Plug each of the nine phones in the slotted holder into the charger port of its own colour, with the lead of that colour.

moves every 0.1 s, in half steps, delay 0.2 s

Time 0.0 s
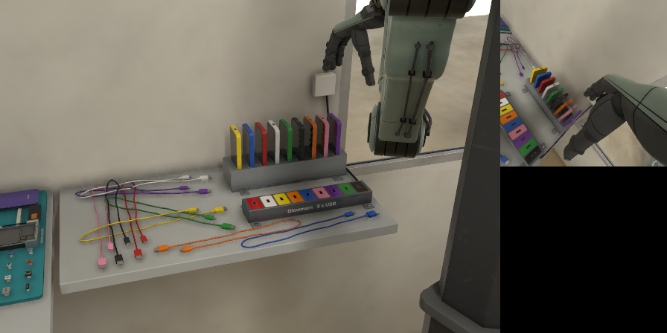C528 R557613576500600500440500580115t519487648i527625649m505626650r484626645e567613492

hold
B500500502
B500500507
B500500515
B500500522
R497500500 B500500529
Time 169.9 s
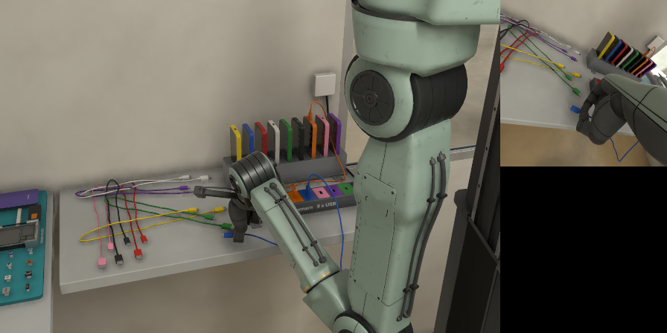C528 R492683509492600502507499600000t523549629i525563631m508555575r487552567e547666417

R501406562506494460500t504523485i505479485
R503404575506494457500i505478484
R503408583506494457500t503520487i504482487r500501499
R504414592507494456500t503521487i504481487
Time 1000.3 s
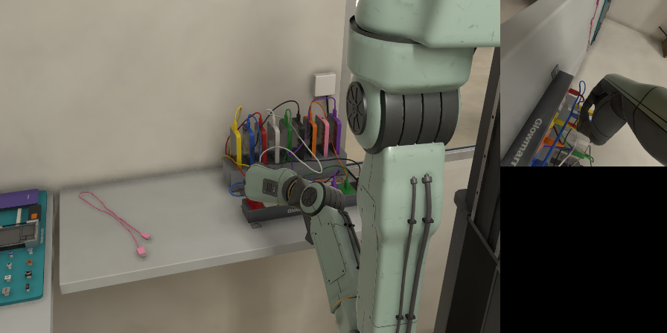C528 R509669545509527596401496511000t522548628i525561631m508554575r486552567e549671407

hold
hold
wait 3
R500500500499494499500
R500500500496488496500
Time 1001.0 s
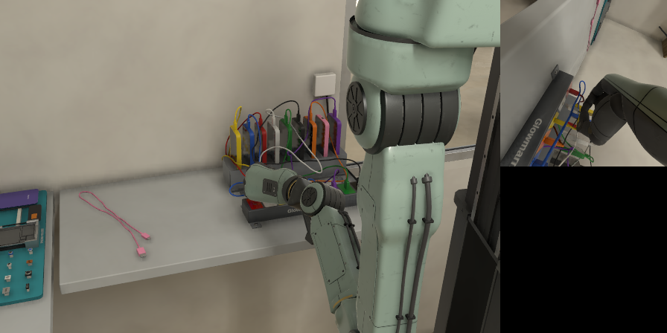C528 R509669545509527596401495511000t522548628i525561631m508554575r486552567e549671407

R501500499495480493500
R500498497494472492500
R499498499491468489500
R500498500491468489500
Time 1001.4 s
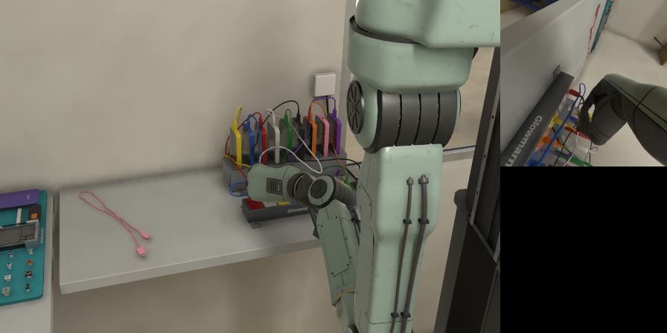C528 R508669545498530595400500499000t522548628i525561631m508554575r486552567e548671410

R500500500494476492500
R500500500497484495500
R500500500497492497500
hold
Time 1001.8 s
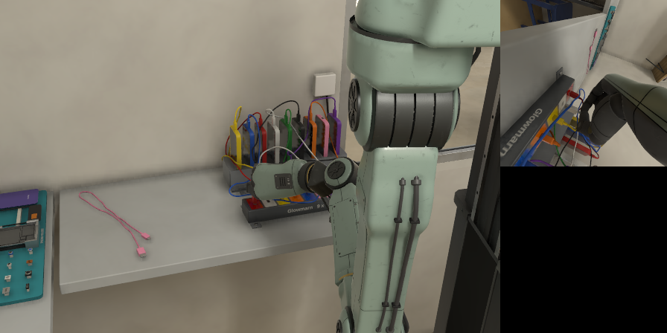C528 R507669545481535592403506478000t522548628i525561631m508554575r486552567e548671419

hold
hold
R500502497503488505500
R502506494506478511500
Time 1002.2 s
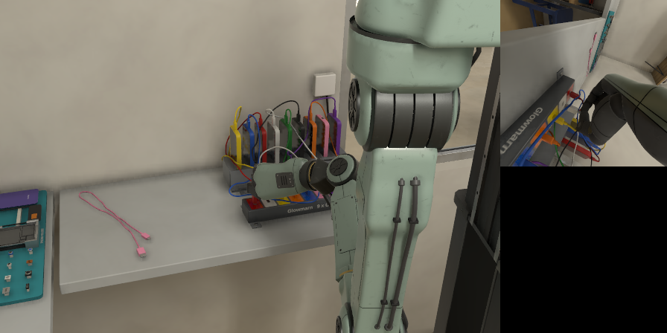C528 R507669545480536591403506476000t522548628i525561631m508554575r486552567e548671421

R505508497505484507500
R503508500
R499508501500500500500
R499508499
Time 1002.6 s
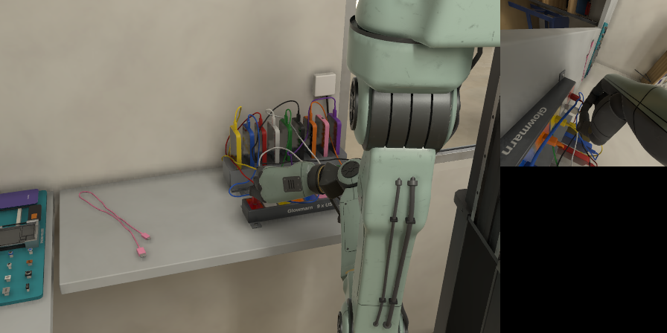C528 R507670544468532589406503465000t522548628i525561631m508554575r486552567e548671423

R499510499
R500510500
R500510500
hold
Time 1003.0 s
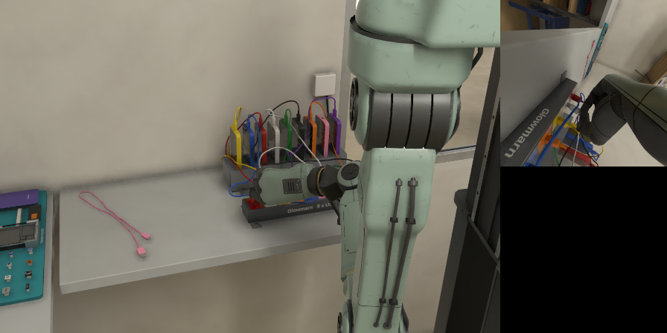C528 R507671544468532589406503466000t522548628i525561631m508554575r486552567e548671423

hold
R499500499
R500494500
R500492500
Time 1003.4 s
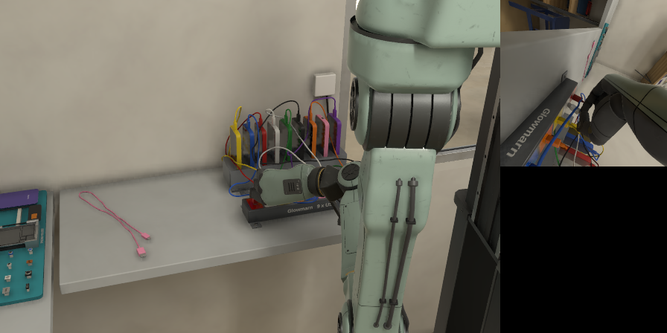C528 R507671544468532589406503466000t522548628i525561631m508554575r486552567e548671423

R500492500
hold
R500498500501500501500
hold
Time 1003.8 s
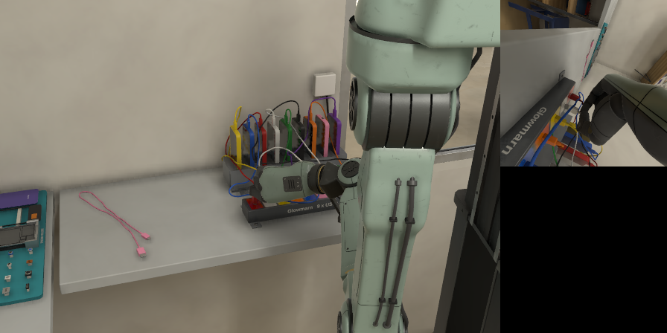C528 R507670544468532589406503466000t522548628i525561631m508554575r486552567e548671423

hold
hold
hold
R499502499
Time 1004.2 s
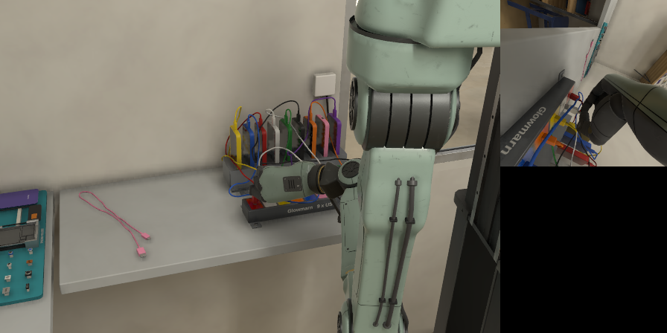C528 R507670544468531589406502466000t522548628i525561631m508554575r486552567e548671423

R499504499
R500504500
R500504500
R500504500
hold
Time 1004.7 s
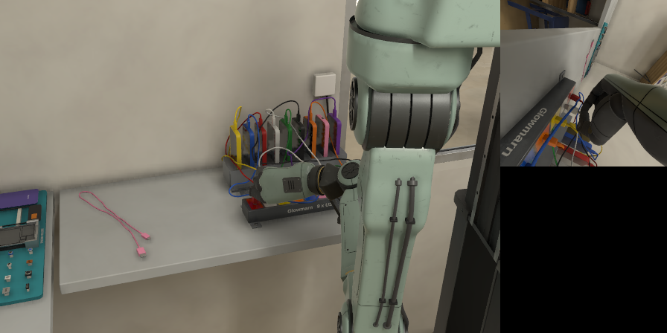C528 R507670544468531589406502466000t522548628i525561631m508554575r486552567e548671423

hold
hold
R500496500
R500492500
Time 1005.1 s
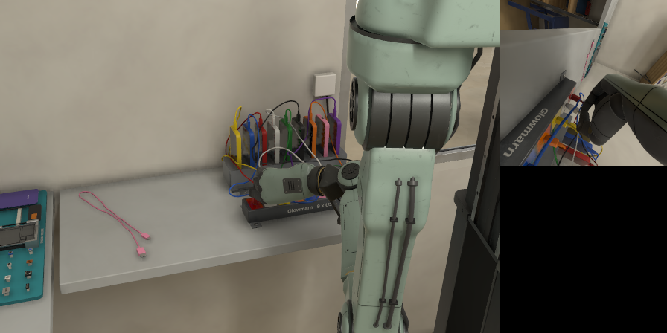C528 R507671544468531589406502466000t522548628i525561631m508554575r486552567e548671422

R501492499
R504496496
hold
R501502499
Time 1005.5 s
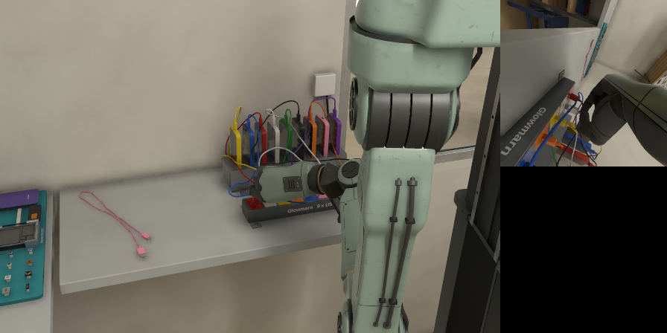C528 R507670543468532589406502466000t522548628i525561631m508554575r486552567e548671423

R500504500
R500504500
R500506500
R500506500
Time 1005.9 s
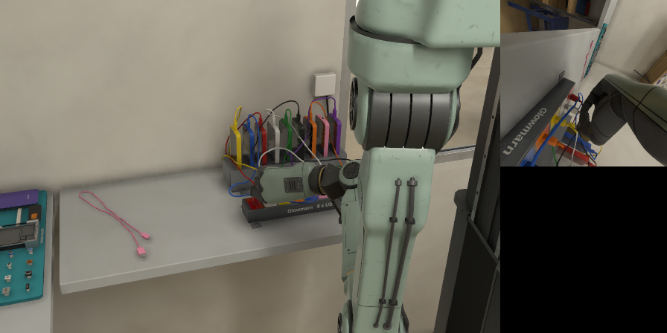C528 R508670543468531589406502466000t522548628i525561631m508554575r486552567e548671422

hold
R500502500
hold
hold
R500504500
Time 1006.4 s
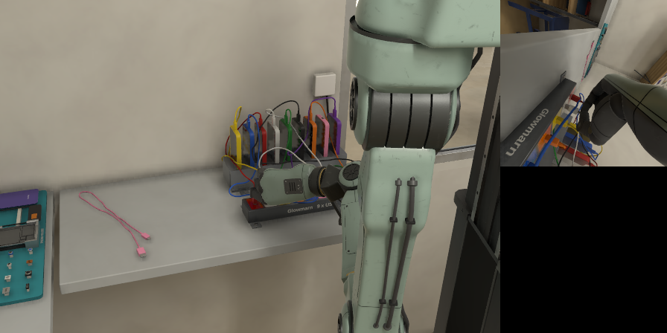C528 R508671543468531589406502466000t522548628i525561631m508554575r486552567e548671422

R499506501
R497508500
R499508499
R499510499
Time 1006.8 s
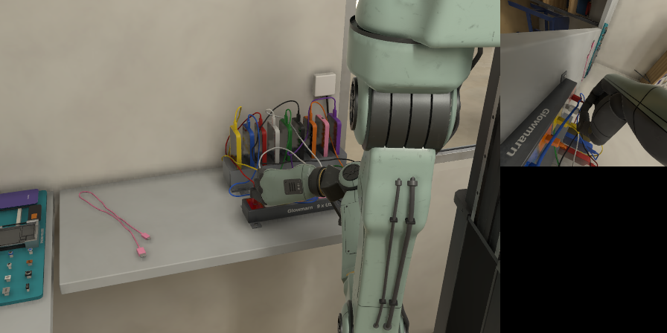C528 R508671543468531590406502466000t522548628i525561631m508554575r486552567e548671422

R500510500
hold
R500508497
hold
